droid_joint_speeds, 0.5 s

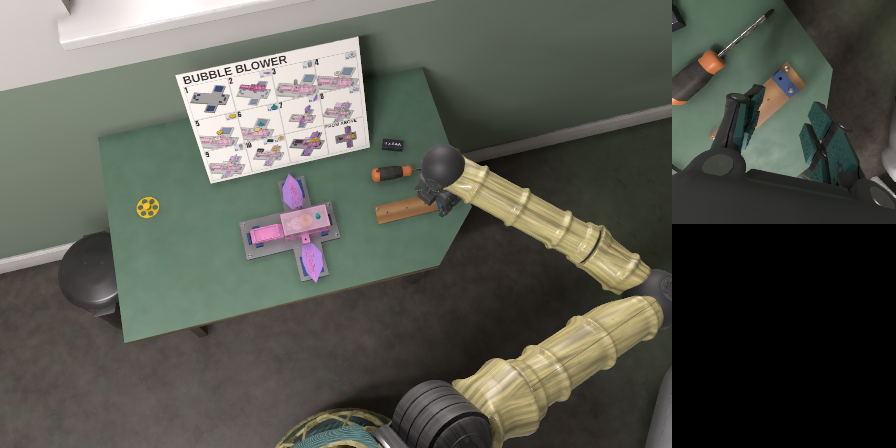R joints 135 108 46 128 70 100 105, 446 -601 836, 3 -16 -99, -99 -14 0, 55. Torso joints 579. Base. Camera 155 -78 2141, 28 -21 -94, -61 -79 0

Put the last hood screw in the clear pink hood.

[-0.03, 0.03, -0.05, -0.01, -0.06, -0.07, 0.01, 0.51, 0.000, 0.000, 0.000, -0.002]
